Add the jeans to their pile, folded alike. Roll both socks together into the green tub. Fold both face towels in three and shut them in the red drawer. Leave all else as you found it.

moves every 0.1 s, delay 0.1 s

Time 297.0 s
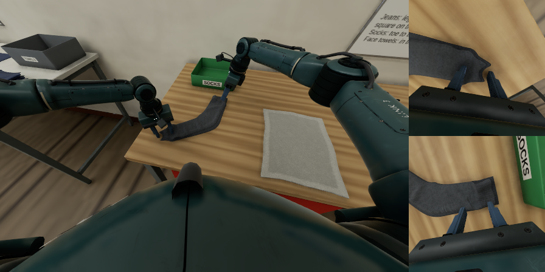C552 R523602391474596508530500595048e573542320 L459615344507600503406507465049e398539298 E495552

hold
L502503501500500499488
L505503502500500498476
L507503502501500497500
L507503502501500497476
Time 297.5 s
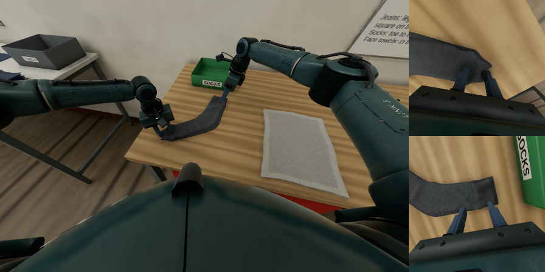C552 R523602391474596508530500595048e573542320 L460615345508600503407509465031e399540299 E495552

L505503502501500497500
L505503501501500497491
L505504501501500498494
L505504501500500498500e503500502
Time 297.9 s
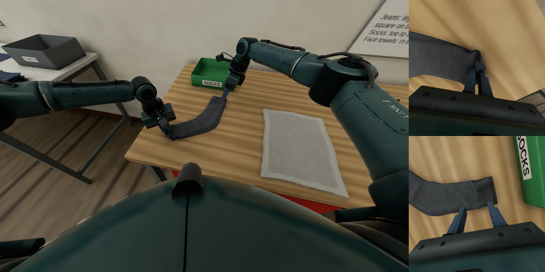C552 R523602391474596508530500595048e573542320 L463615346513599506407514466006e398541298 E495552

hold
hold
hold
hold
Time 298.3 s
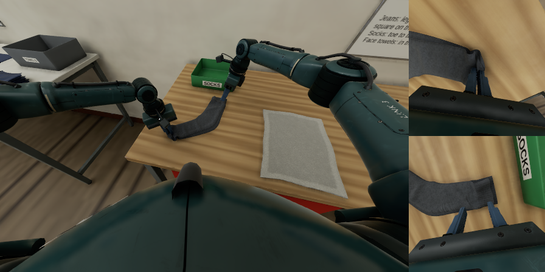C552 R523603391474596508530500595048e573543320 L463616346515599506407516466005e399541299 E495552

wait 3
L502496500498500504500
L503489500497500507500
L505487501497500509500
R500500500 L505489502497500510500
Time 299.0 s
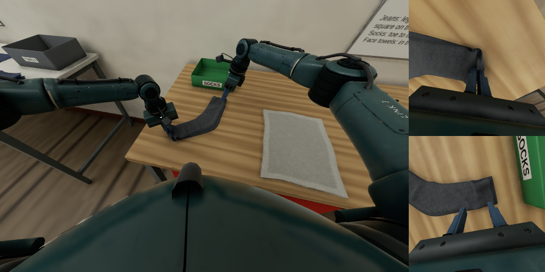C552 R523603391474596508530500595048e573543320 L464614346510599503407510465005e401539300 E495552

L506492503496500510500
L507493503496500510500
L508496503496500511500
L509498503496500511500
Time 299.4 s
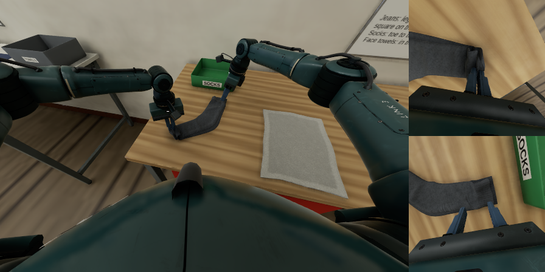C552 R523603391474596508530500595048e573543320 L467610347495600498406495465005e411536305 E495552

L509499503496500511500
L509499503496500511500
L509501503496500511500
L508503503496500511500
